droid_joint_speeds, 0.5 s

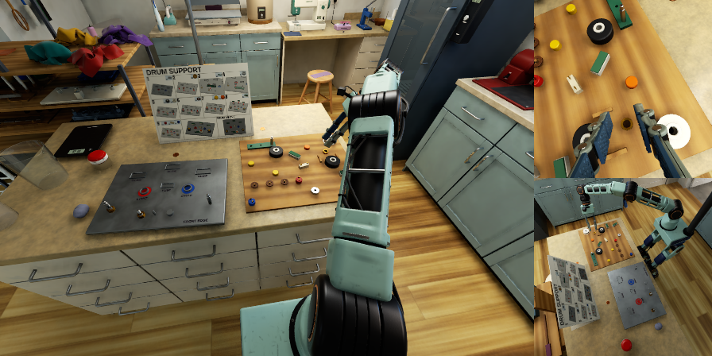R joints 23 65 -23 40 45 93 58, 637 -220 81, 6 46 -88, 99 -14 -1, 36. Torso joints 336. Base. Camera -2 123 611, 66 -10 -74, -15 -99 0

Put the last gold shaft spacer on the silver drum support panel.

[0.02, 0.04, 0.01, -0.05, 0.00, 0.01, 0.01, 0.74, 0.000, 0.000, 0.000, 0.000]
